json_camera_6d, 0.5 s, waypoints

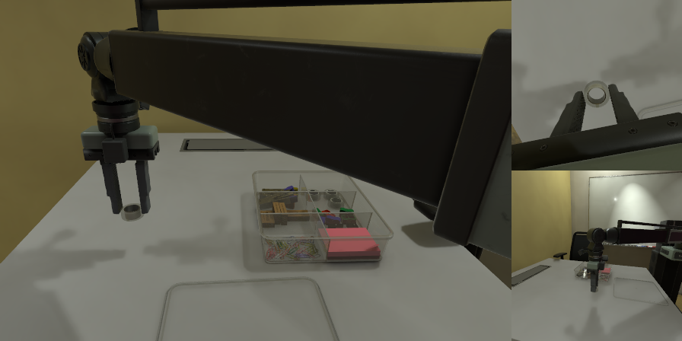R -226 63 592, -2 92 40, 100 -1 7, 39. Camera 404, 3 -91 -40
{"arm": {"position": [-0.226, 0.063, 0.592], "rotation": [-0.063, -0.398, 0.915, 0.998, -0.006, 0.066], "gripper": 0.039}}

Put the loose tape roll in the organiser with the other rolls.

{"arm": {"position": [-0.221, 0.060, 0.594], "rotation": [-0.063, -0.398, 0.915, 0.998, -0.005, 0.066], "gripper": 0.035}}
